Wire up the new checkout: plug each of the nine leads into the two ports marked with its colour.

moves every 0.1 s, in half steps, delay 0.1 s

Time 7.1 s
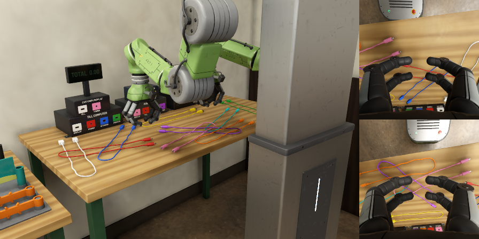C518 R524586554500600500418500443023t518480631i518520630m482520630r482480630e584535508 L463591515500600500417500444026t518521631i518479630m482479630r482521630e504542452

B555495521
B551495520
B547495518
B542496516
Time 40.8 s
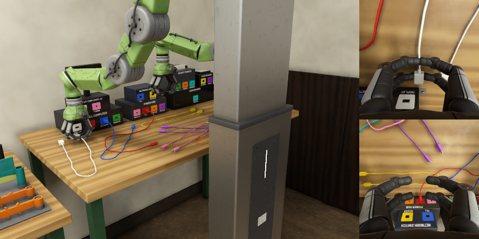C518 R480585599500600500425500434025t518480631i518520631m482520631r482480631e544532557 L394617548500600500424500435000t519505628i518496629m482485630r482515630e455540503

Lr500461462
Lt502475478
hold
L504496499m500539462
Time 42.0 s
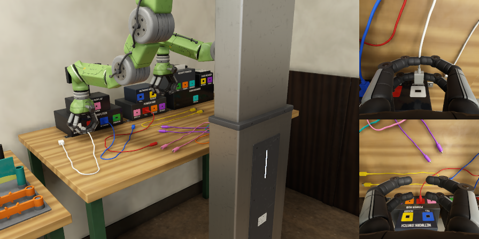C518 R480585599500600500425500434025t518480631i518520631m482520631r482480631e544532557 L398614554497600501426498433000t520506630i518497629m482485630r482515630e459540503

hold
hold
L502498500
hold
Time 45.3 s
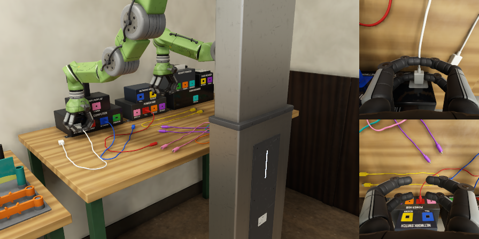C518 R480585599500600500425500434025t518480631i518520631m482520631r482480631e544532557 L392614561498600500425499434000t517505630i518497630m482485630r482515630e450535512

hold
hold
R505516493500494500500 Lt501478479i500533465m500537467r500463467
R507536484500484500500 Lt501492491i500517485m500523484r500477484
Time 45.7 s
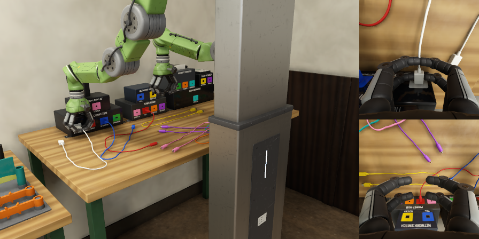C518 R480585599500600500425500434025t518480631i518520631m482520631r482480631e544532557 L392614561498600500425499434000t517505630i518497630m482485630r482515630e450535511

R511550475500464500500 Lt501510499i500491498m500502497r500498497
R513558473500446500500 Lt500516501i500481501m500493500r500507500
R515560471500436500500 Lt500517502i500477502m500491500r500509500
R513558473500434502500 Li500482502m500491501r500509501
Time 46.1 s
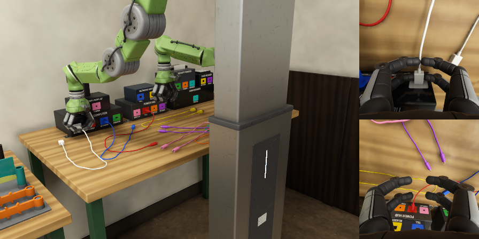C518 R482595595500600500443500418025t518480631i518520631m482520631r482480631e547536554 L392614561498600500425499433006t518513629i518491628m482483629r482517629e450535512

R515556471500438502500 Lt500503501i500493501m500496501r500504501
R515552471500446500500 L504494497t500499500i500500501m500500501r500500501
R515544473500464500500 L507478495i500502500m500502500r500498500
R512530477500482502500 L511456494i500502500
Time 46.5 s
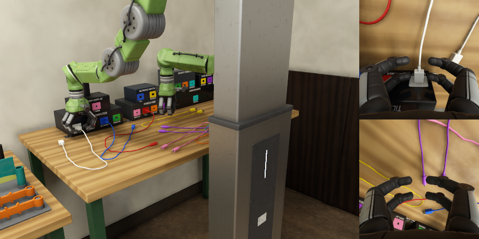C518 R485608589501600500485500401025t518480631i518520631m482520631r482480631e552540551 L391614561498600501426499433032t518523631i518475631m482476631r482524631e450535512

R507516486 L519434492
L528418488t500498500i500503500m500503500r500497500e523510483
R502498500500500500500 L544416483t500498499i500505498m500505498r500495498e531514480
L557424478t500490495i500517492m500517492r500483492
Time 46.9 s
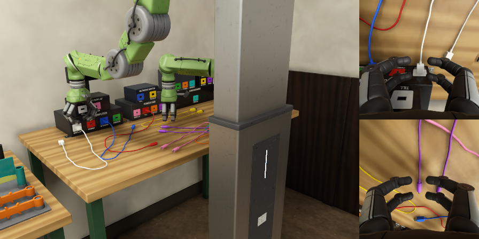C518 R486612586500600500493500400025t518480631i518520631m482520631r482480631e554542549 L395601560497600501426499433029t518522631i518477631m482478631r482522631e455536508

L572442471t500500499i500503499m500502499r500498499
L583460467499502496500t500493497i500512495m500511495r500489495
L581472466499502494500t500504503i500492504m500492504r500508504
L573480469
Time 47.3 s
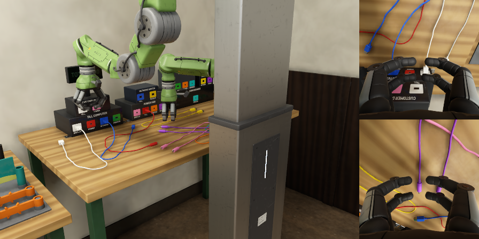C518 R486612586500600500493500400025t518480631i518520631m482520631r482480631e554542550 L409588554497600501425499434014t518517628i518487627m482487627r482513627e465539501

L560490476497500496500m500491504
L544496483r500504502
L525500491
hold
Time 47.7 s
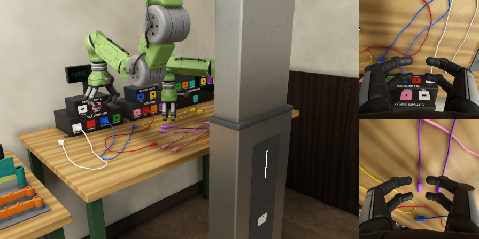C518 R486612586500600500493500400025t518480631i518520631m482520631r482480631e554542550 L422585549499600500425499434023t518520630i518481630m482481630r482519630e473540494

L502500498
hold
R502502498
R500518498500504500500
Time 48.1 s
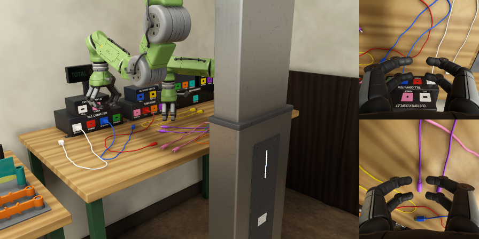C518 R486612586500600500493500400025t518480631i518520631m482520631r482480631e554542550 L423585549500600500425500434024t518520631i518480630m482480630r482520631e474540493

R497536496502506500500t500502500i500497500m500497500r500503500
R498542498t500503498i500495498m500495498r500505498
R500538498t500512493i500482490m500482490r500518490
R502528500t500501499i500497499m500497499r500503499
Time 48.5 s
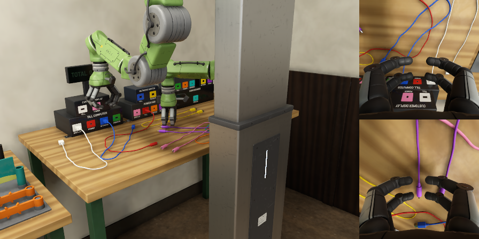C518 R485618586500600500490500400021t518481630i518518631m482518630r482482630e552543550 L423585549500600500425500434024t518520631i518480630m482480630r482520631e473540493

R500516498t500508497i500487494m500488494r500512494
R504512497t500495504i500508505m500508506r500492506
Rt500498503i500502504m500505507r500494505
Rt500502503i500500505m500502507r500495505
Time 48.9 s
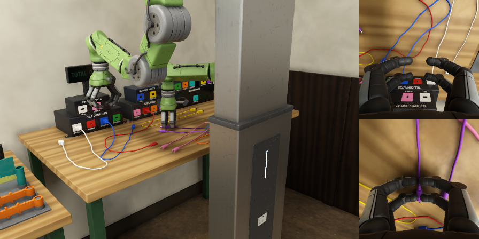C518 R485621586499600501490501400003t518488627i518507626m482509624r482489626e552543550 L423585549500600500425500434024t518520631i518480630m482480630r482520631e474540494

Ri500497502
Rt500506500i500495500m500506506
Rt500505500i500495500
Rt500504500i500495500
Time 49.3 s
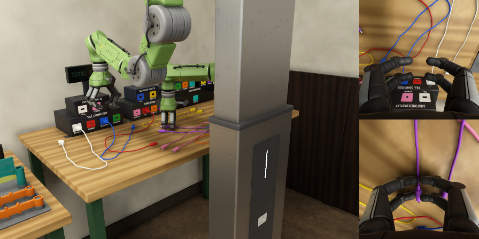C518 R485621585499600501491501400003t518490631i518509631m482509625r482484631e552543550 L423585549500600500425500434024t518520631i518480630m482480630r482520631e473540494

Rt500504500i500495500
Rt500504497i500492495m500493497r500508496
Rt500515488i500476481m500476484r500524483
R502504500t500524477i500466464m500465469r500535469
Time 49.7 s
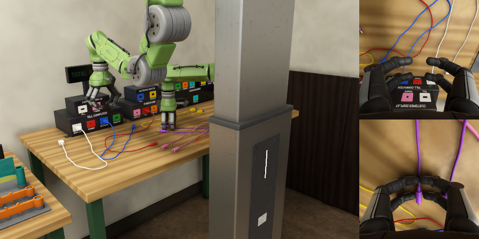C518 R485622586500600500490500400000t518493631i518508631m482515630r482485630e552543550 L423585549500600500425500434024t518520631i518480630m482480630r482520631e473540494

R502502500t500526475i500463459m500465467r500535467
R502496500i500463460m500466469r500534470
R502490500i500463461m500466470
R502480500
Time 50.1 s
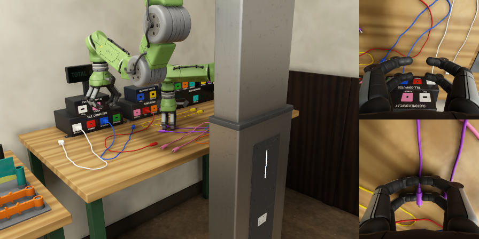C518 R485623586501600500490500400000t518494629i518507630m482510627r482489627e552543550 L423585549500600500425500434024t518520631i518480630m482480630r482520631e473540494

R502472498i500462460
R502468498
R500468500t500526476r500535470
R502480500t500526475i500462459
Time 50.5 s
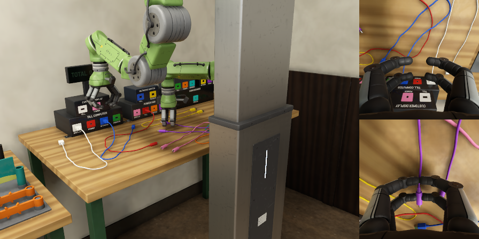C518 R485617586500600501490501400000t518494630i518507630m482510627r482489627e553542550 L423585549500600500425500434024t518520631i518480630m482480630r482520631e474540493

Rr500535469
Rm500465469
hold
hold
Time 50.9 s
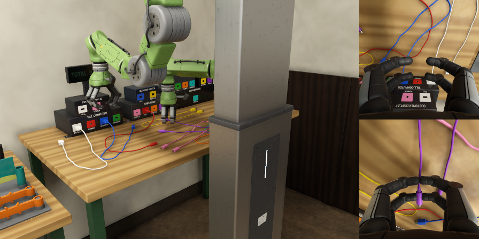C518 R485615586500600501490501400000t518494630i518507630m482510627r482489627e553542550 L423585549500600500425500434024t518520631i518480630m482480630r482520631e473540494

Ri500462458
R502496502m500465468
R507484515500504500500
R511472535498512500500
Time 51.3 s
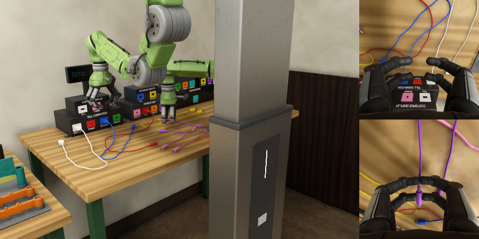C518 R485615586500600500490501400000t518494630i518507631m482510627r482489627e553542550 L423585549500600500425500434024t518520631i518480630m482480630r482520631e473540493

R518472562498526500500
R522480581500540500500
R523490593500552498500
R519500596499558496500
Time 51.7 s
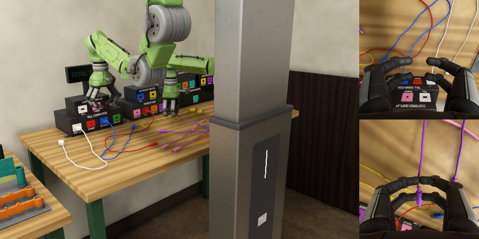C518 R488610598500600499473499404000t518494630i518507631m482510627r482489627e550541553 L423585549500600500425500434024t518520631i518480630m482480630r482520631e473540493

R511510596500560498500
R500516594502558498500
R488518584502546498500
R481518569502532498500
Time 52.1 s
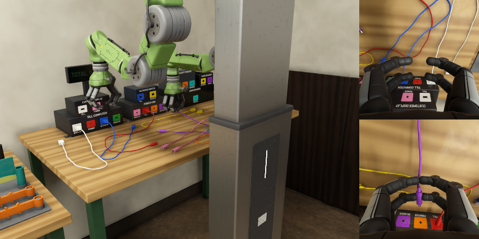C518 R491612619501600498435499424000t518494630i518507631m482510627r482489627e542539564 L423585549500600500425500434024t518520631i518480630m482480630r482520631e474540493

R481514549502516500500
R486510531
R494504513
hold
